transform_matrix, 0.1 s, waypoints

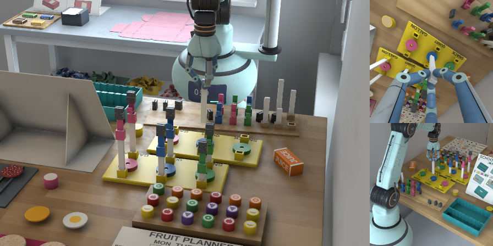R 514 67 211, 0 1 -100, 0 100 1, 7, tips 0 -10 145, 10 6 145, -11 6 146. Base. Camera 1990 338 862, -87 -19 -46, -22 98 1
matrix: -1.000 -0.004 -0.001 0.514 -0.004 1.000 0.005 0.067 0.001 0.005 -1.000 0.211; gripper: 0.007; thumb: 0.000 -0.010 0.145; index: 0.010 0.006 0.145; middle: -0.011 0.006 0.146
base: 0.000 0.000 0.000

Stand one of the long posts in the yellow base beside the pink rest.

matrix: -1.000 0.010 0.007 0.556 0.010 1.000 0.003 0.002 -0.007 0.003 -1.000 0.204; gripper: 0.000; thumb: 0.000 -0.002 0.141; index: -0.003 0.000 0.137; middle: 0.004 0.000 0.137
